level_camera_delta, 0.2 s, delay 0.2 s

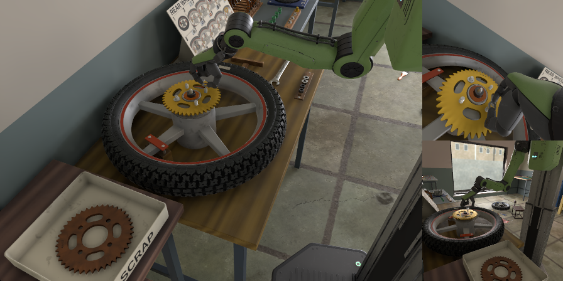R -49 597 845, -1 100 -2, -79 0 61, 7, tips 18 31 107, 18 61 108, 6 44 64, -10 42 58. Base. Camera 777, -4 70 71, 100 6 0

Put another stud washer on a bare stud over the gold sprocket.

R500505500500500500493t500503498i501495498m500500500r500499501 B500500500
